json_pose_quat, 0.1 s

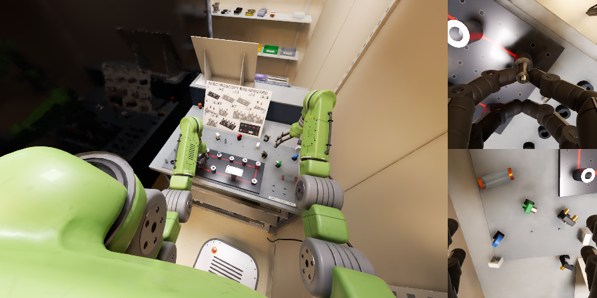R 631 -101 203, 0 0 -100, 0 100 0, 126, tips 18 -74 147, 18 74 147, -18 74 147, -18 -74 147. L 463 324 79, 0 -1 -100, -57 82 -1, 8, tips 18 12 146, 18 -12 146, -18 -6 143, -18 6 144. Base. Camera 103 30 763, 56 23 -80, 39 -92 0
{"right": {"position": [0.631, -0.101, 0.203], "rotation": [0.001, 0.000, -1.000, 0.000], "gripper": 0.126, "thumb": [0.018, -0.074, 0.147], "index": [0.018, 0.074, 0.147], "middle": [-0.018, 0.074, 0.147], "ring": [-0.018, -0.074, 0.147]}, "left": {"position": [0.463, 0.324, 0.079], "rotation": [0.002, 0.301, -0.954, 0.003], "gripper": 0.008, "thumb": [0.018, 0.012, 0.146], "index": [0.018, -0.012, 0.146], "middle": [-0.018, -0.006, 0.143], "ring": [-0.018, 0.006, 0.144]}, "base": [0.000, 0.000, 0.000]}

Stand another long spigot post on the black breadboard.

{"right": {"rotation": [0.000, 0.000, -1.000, 0.000]}, "left": {"position": [0.463, 0.323, 0.079], "gripper": 0.002, "thumb": [0.018, 0.011, 0.145], "index": [0.018, -0.010, 0.145], "middle": [-0.018, -0.005, 0.143], "ring": [-0.018, 0.005, 0.143]}}
